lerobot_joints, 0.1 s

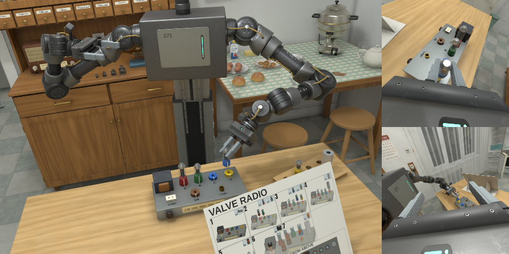R joints 21 58 35 141 -55 40 -72, 336 -255 523, 22 97 -7, 97 -22 -2, 110. L joints 33 54 -53 125 -35 -23 -114, 474 156 150, 47 -67 -57, -82 -57 -1, 25. Torso joints 801. Base. Camera 1503 130 912, -85 -8 -53, -5 100 -7
{"right_j1.pos": 20.8, "right_j2.pos": 57.7, "right_j3.pos": 35.2, "right_j4.pos": 141.1, "right_j5.pos": -54.9, "right_j6.pos": 39.8, "right_j7.pos": -71.8, "right_grip.pos": 100, "left_j1.pos": 32.9, "left_j2.pos": 53.9, "left_j3.pos": -53.4, "left_j4.pos": 124.8, "left_j5.pos": -34.6, "left_j6.pos": -23.1, "left_j7.pos": -114.4, "left_grip.pos": 23, "t1.pos": 801.4, "forward.pos": 0.0, "left.pos": 0.0, "turn_left.pos": 0.0}

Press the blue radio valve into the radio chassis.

{"right_j1.pos": 20.8, "right_j2.pos": 57.7, "right_j3.pos": 35.3, "right_j4.pos": 141.2, "right_j5.pos": -54.9, "right_j6.pos": 39.8, "right_j7.pos": -71.7, "right_grip.pos": 100, "left_j1.pos": 34.3, "left_j2.pos": 50.7, "left_j3.pos": -54.2, "left_j4.pos": 124.2, "left_j5.pos": -36.0, "left_j6.pos": -25.3, "left_j7.pos": -113.7, "left_grip.pos": 14, "t1.pos": 801.5, "forward.pos": 0.0, "left.pos": 0.0, "turn_left.pos": 0.0}
